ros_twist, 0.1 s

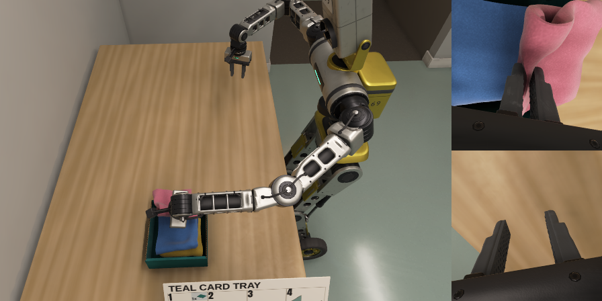R 345 -346 132, -1 0 -100, 93 -36 -1, 40. L 611 329 115, 18 -38 -91, -10 -93 36, 9. Base. Camera 484 865 1128, -4 -61 -79, -100 7 0

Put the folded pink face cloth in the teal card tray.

right_twist: {linear: {x: 0.000, y: 0.000, z: 0.000}, angular: {x: 0.00, y: 0.00, z: 0.00}}
right_gripper: {position: 0.040}
left_twist: {linear: {x: 0.001, y: 0.041, z: -0.003}, angular: {x: -0.03, y: -0.11, z: 0.01}}
left_gripper: {position: 0.005}
cmd_vel: {linear: {x: 0.000, y: 0.000}, angular: {z: 0.00}}
